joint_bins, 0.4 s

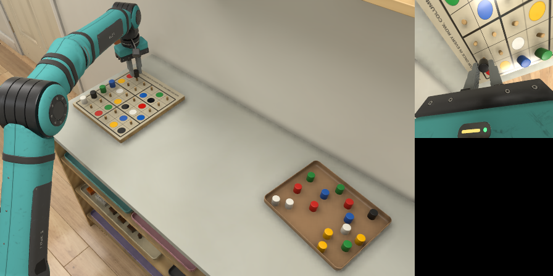R joints -52 34 68 0 77 -47, 626 726 63, 0 0 -100, -99 -15 0, 21. Camera 364 -394 886, 31 61 -73, 89 -45 0

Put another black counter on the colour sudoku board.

128 129 131 128 125 128 29
